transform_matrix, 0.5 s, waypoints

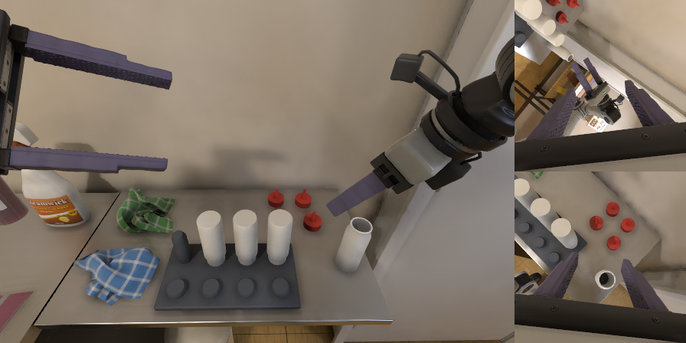R 452 -160 1104, 37 29 -88, 62 -79 0, 75. L 395 109 1268, 33 -88 -33, 71 0 71, 85. Base. Head 0 37. Camera 157 0 1379, 80 0 -60, 0 -100 0
right matrix: 0.697 0.616 0.368 0.452 0.543 -0.788 0.291 -0.160 0.469 -0.003 -0.883 1.104; gripper: 0.075
left matrix: 0.626 0.706 0.332 0.395 0.469 -0.001 -0.883 0.109 -0.623 0.708 -0.332 1.268; gripper: 0.085
base: 0.000 0.000 0.000
head: 0.001 0.648

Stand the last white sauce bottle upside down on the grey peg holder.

right matrix: 0.730 0.563 0.387 0.450 0.499 -0.826 0.262 -0.189 0.467 0.001 -0.884 1.061
left matrix: 0.626 0.707 0.330 0.395 0.470 -0.003 -0.883 0.109 -0.623 0.707 -0.334 1.268
